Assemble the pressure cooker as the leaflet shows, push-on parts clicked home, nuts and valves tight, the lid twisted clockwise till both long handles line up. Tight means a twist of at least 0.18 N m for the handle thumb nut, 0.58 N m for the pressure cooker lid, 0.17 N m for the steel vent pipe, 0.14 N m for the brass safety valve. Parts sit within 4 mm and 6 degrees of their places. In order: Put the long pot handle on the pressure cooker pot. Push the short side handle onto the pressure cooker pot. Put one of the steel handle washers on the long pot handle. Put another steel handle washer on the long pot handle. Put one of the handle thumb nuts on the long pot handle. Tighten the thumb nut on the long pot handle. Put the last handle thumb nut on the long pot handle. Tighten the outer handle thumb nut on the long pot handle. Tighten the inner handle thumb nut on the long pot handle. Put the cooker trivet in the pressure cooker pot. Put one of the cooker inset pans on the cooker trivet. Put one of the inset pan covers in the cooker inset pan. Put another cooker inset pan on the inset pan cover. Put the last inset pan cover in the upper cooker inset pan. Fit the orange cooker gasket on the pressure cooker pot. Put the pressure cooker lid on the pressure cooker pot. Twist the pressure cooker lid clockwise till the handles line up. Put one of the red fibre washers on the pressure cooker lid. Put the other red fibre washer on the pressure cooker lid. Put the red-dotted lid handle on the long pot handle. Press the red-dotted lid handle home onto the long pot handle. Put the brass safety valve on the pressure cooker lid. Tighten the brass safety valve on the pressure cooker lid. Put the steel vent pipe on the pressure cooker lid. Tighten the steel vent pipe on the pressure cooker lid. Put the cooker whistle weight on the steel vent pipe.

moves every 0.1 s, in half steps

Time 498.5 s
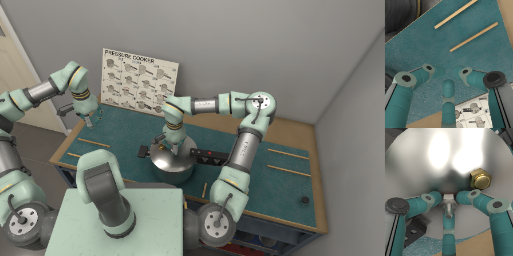C550 R498703391500600500486500599025t500480646i518510646m482511646e565628375 L414688410500600500404500529014t500515647i512493646m487492647e360643366

Rt500504500i496498500m504498500
Rt500505500i496498500
Rt500499500i500500501m504498500
Rt500511495i486492493m513492493
Rt500525484i469482476m530482477
Rt500532478i462478465m536479467
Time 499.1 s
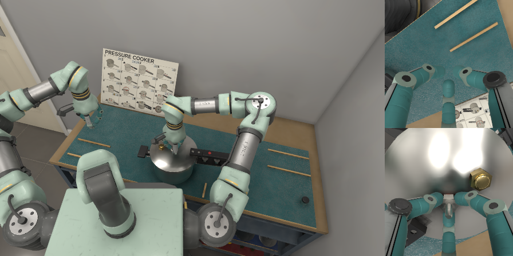C550 R498703391500600500486500599018t500483646i514508646m485508646e565628375 L414688410500600500404500529014t500515647i512493646m487492647e360643366

R501498498500502500500t500527483i468481473m531482475
R501496498500518500500t500526484
R501496498500544500500
R501496498500580500500
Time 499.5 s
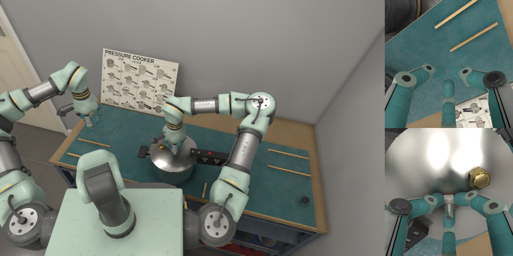C550 R498703391500600500496500600017t500484645i514508646m486509645e565629376 L414688410500600500404500529014t500515647i512493646m487492647e360643366

R501496498500610500500
R501496498500630500500
R501496498500638500500t500528482i466481471m532481473
R501496498500640500500t500531479i463479466m535479468
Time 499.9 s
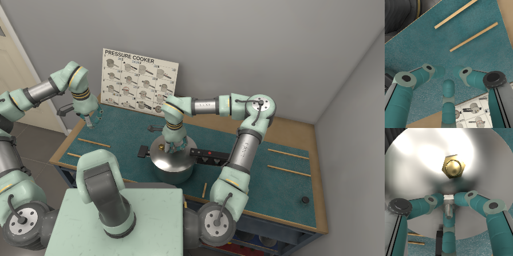C550 R498703391500600500564500577017t500484645i514508646m486509645e566632376 L414688410500600500404500529014t500515647i512493646m487492647e360643366

R501496498500640500500t500534476i460477461m538477463
R501496498501640498500t500535474i459476458m540476460
R502496497501640498500e503536507
R502496497502640501500
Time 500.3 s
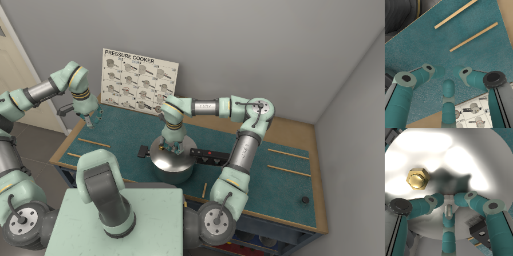C550 R498703391501600500600499501016t500484645i514508646m486508645e566636377 L414688410500600500404500529014t500515647i512493646m487492647e360643366

R502496497502640501500
R502496497502640501500
R501496498500638500500
R501496498500620500500
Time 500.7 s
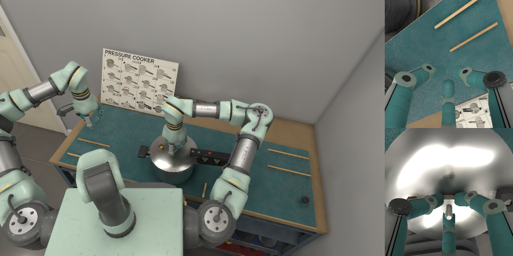C550 R498703391500600500566500425016t500484645i514508646m486508645e567643378 L414688410500600500404500529014t500515647i512493646m487492647e360643366

R501496498500594500500
R501496498500558500500
hold
hold
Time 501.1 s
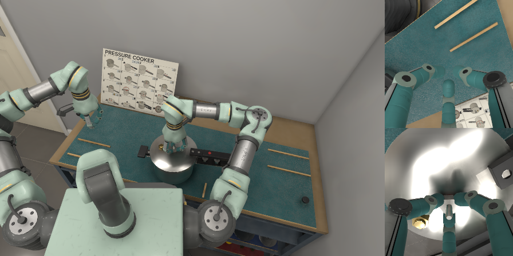C550 R498703391500600500528500404016t500485645i514508646m486509645e567646378 L414688410500600500404500529014t500515647i512493646m487492647e360643366

hold
R502496497500532500500
R502496497500558500500
R502496497500556500500
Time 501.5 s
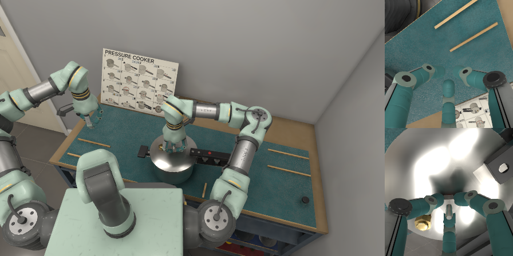C550 R498703391500600500512500401016t500484645i514507646m486509645e567647378 L414688410500600500404500529014t500515647i512493646m487492647e360643366

hold
hold
R502496497t500534475i458479457m537474461
hold
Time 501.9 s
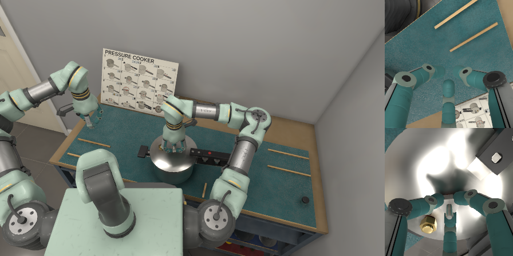C550 R498703391501600500500500400016t500484645i515507646m487510645e567648378 L414688410500600500404500529014t500515647i512493646m487492647e360643366

R502496497500504500500
R502496497502522501500
R502496497502540501500
R502496497500536500500
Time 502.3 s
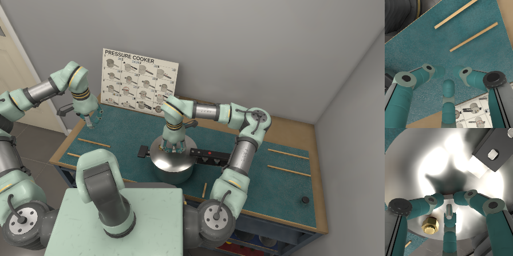C550 R498703391500600500489500401016t500484645i515507646m487510645e567648378 L414688410500600500404500529014t500515647i512493646m487492647e360643366

hold
hold
Ri457480457m536473461
hold
R502496497500504500500
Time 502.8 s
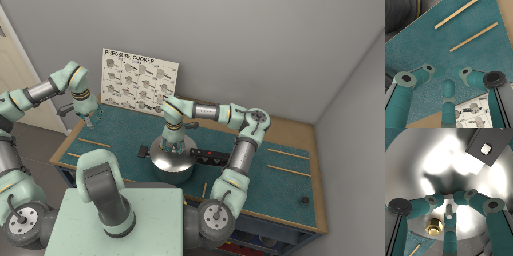C550 R498703391501600500481500402016t500484645i515506646m488510645e567649378 L414688410500600500404500529014t500515647i512493646m487492647e360643366

R502496497500518500500
R502496497500532500500t501534475i456481457m536472461
R502496497500530500500
hold
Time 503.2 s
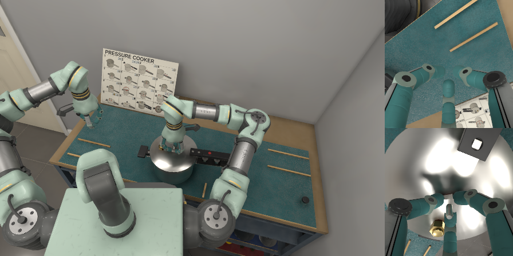C550 R498703391501600500467500406016t500484645i515506646m488510645e567650378 L414688410500600500404500529014t500515647i512493646m487492647e360643366

hold
Rt501534475m535471461
hold
R502496497502504501500
R502496497502516501500
R502496497500528500500t501534475i455482457m535470461
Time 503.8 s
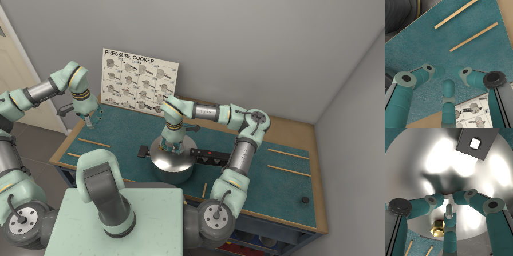C550 R498703391500600501464501407016t500484645i515506646m488510645e567650378 L414688410500600500404500529014t500515647i512493646m487492647e360643366

R502496497500526500500
hold
hold
Rt501534475i455483457m534469461
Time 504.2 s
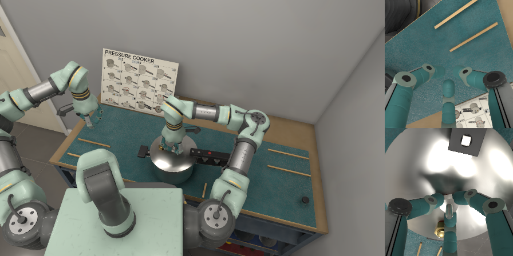C550 R498703391501600500455501411016t500484645i515506646m488510645e567651379 L414688410500600500404500529014t500515647i512493646m487492647e360643366

Rt501534475
R502496497500504500500t501534475i455483456
R502496497500516500500t501534475
R502496497500526500500t501534475
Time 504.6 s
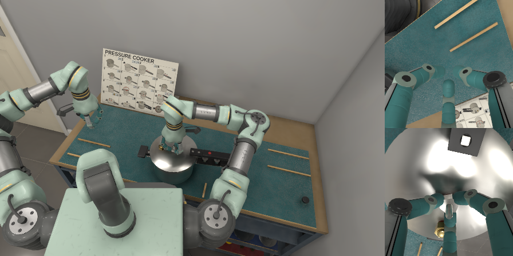C550 R498703391501600500453501412016t500484645i515506646m487510645e567651379 L414688410500600500404500529014t500515647i512493646m487492647e360643366

R502496497500524500500t501534475
Rt502534475i454484456
Rt502534475m533468460
Rt502534475
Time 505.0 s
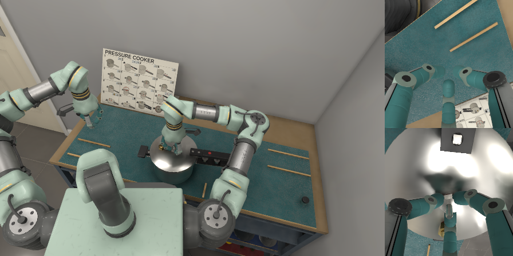C550 R498703391501600500445501417016t500484645i515506646m487510645e566652379 L414688410500600500404500529014t500515647i512493646m487492647e360643366

Rt502534475
Rt501527483i461484467m531474470
Rt500510495i485495492m511490493
Rt500499500i500501500m499500500
Rt500498500i501501500m498501500
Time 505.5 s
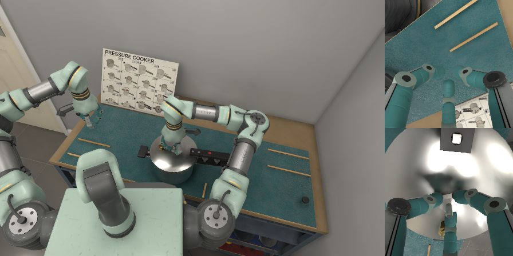C550 R498703391501600500444501417020t500482646i517506646m486511646e566652379 L414688410500600500404500529014t500515647i512493646m487492647e360643366

Rt500497500i501502500m497501500
Rt500497500i502502500m497501500
Rt500496500i504504500m495501500
Rt500496500i503504500m495500500
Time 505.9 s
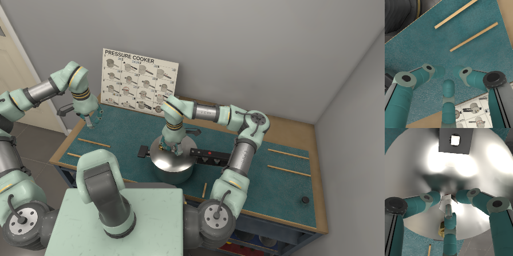C550 R499703391501600500444501417028t500478646i520509646m482513646e567652379 L414688410500600500404500529014t500515647i512493646m487492647e360643366

Rm496500501
Rt500499501
R501494498
R501482498i500501500
R501462498
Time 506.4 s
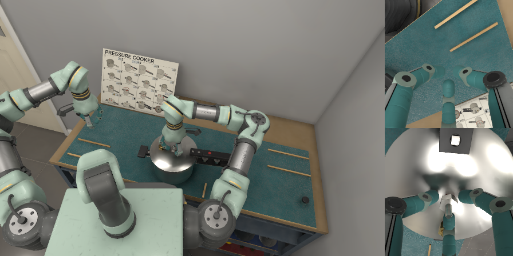C550 R499702391501600500444501417032t500476647i521512646m479512647e567651379 L414688410500600500404500529014t500515647i512493646m487492647e360643366

R505434496
R517418492500496500500
R557434481500488500500
R601466470500480500500
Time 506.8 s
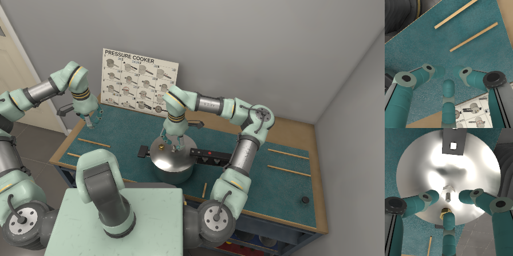C550 R501691390501600500446501416032t500476647i521512646m479512647e569643377 L414688410500600500404500529014t500515647i512493646m487492647e360643366

R631494461500474500500
R639504459500472500500
R639506459498472499500
R638504458498472499500
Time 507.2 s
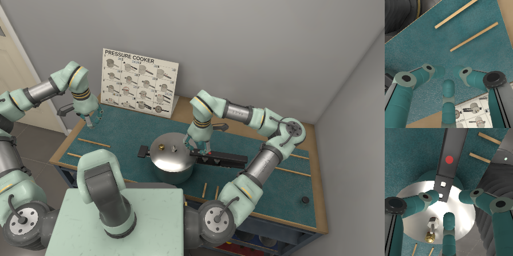C550 R525691383500600501461501408032t500476647i521512646m479512647e590642360 L414688410500600500404500529014t500515647i512493646m487492647e360643366

R636502460500472500500
R635502459500472500500
R636502460500472500500
R636504460499470497500
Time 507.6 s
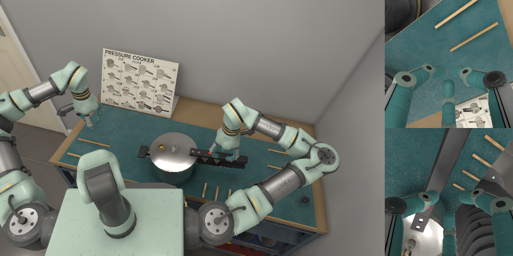C550 R550691376500600500477500403032t500476647i521512646m479512647e607644337 L414688410500600500404500529014t500515647i512493646m487492647e360643366

R636504460499470497500
R635504459499470497500
R635506459498472499500
R634512461499472497500
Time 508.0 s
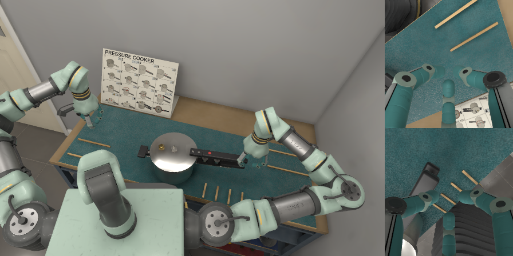C550 R574693369500600500495500400032t500476647i521512646m479512647e615648313 L414688410500600500404500529014t500515647i512493646m487492647e360643366

R631524461499472497500
R628538462501472498500
R625550462501472498500
R622558463501474498500e497524430
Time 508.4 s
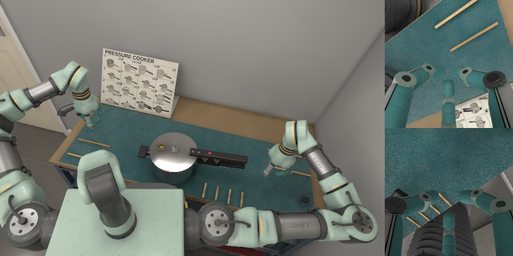C550 R598699362499600500511500401032t500476647i521512646m479512647e617654295 L415688410500600500404500529014t500515647i512493646m487492647e360643367

R620562463499474497500
R619564465499474497500
R619562465499474497500
R616562465501476498500e496506473
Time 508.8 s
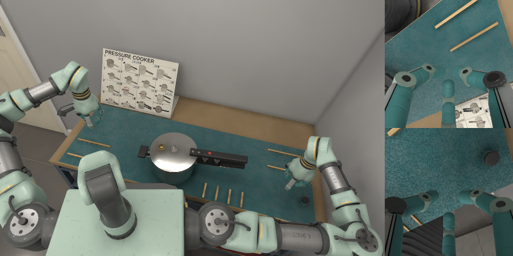C550 R620711356500600500527500404032t500476647i521512646m479512647e616656285 L415688410500600500404500529014t500515647i512493646m487492647e360643367

R607556467501478498500e497508486
R592548471501480498500e499508494
R568534479501484498500
R545524484501490498500
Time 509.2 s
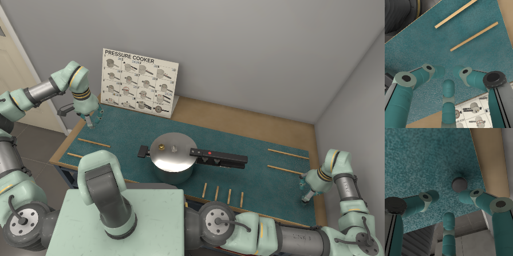C550 R637721350500600500539500408032t500476647i521512646m479512647e616657283 L415688410500600500404500529014t500515647i512493646m487492647e360643367

R523510491
hold
hold
hold
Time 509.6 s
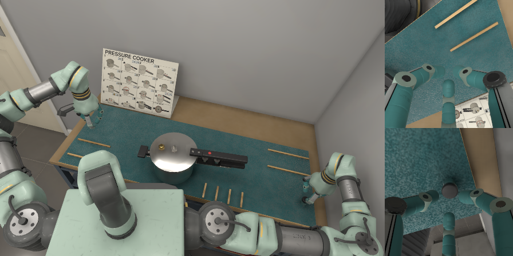C550 R640723350500600500541500409032t500476647i521512646m479512647e616658283 L414688410500600500404500529014t500515647i512493646m487492647e360643366

hold
hold
R497496498
R496496499
hold
hold
R497496498
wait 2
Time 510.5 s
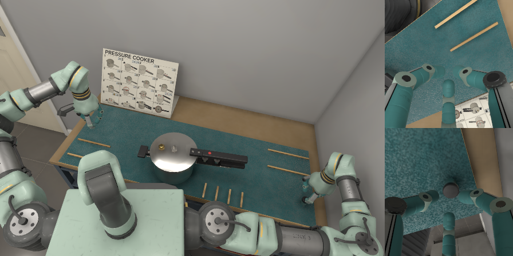C550 R640722350500600500541500409032t500476647i521512646m479512647e616658283 L415688410500600500404500529014t500515647i512493646m487492647e360643367

Rt500492500i507504500m493504500
hold
hold
hold
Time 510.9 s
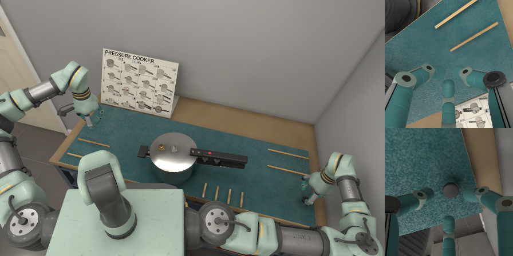C550 R640722350500600500541500409048t500468647i527516646m473516647e616658283 L415688410500600500404500529014t500515647i512493646m487492647e360643367

Rm499500500
hold
R498502496
R497514491499498502500
R495534487
R494552484
